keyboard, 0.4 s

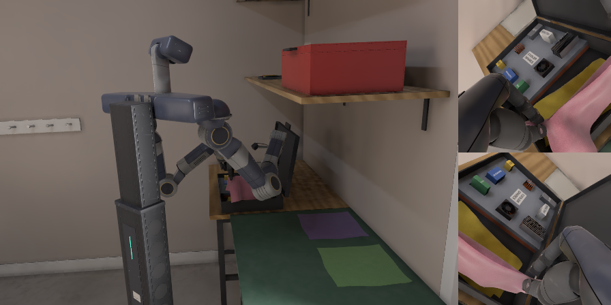R 177 543 1664, 0 100 0, -12 0 99, 0, tips 14 35 125, 17 49 125, 6 44 68, -10 41 60, -22 40 55. L -10 544 1654, 10 99 -2, -23 0 -97, 0, tips 15 -37 125, 17 -51 126, 6 -45 64, -10 -43 57, -22 -42 52. Base. Camera 721, -1 25 97, 100 4 0

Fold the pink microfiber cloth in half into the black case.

R> d3 f26 w6 L> d2 f25 w4 q1 l1
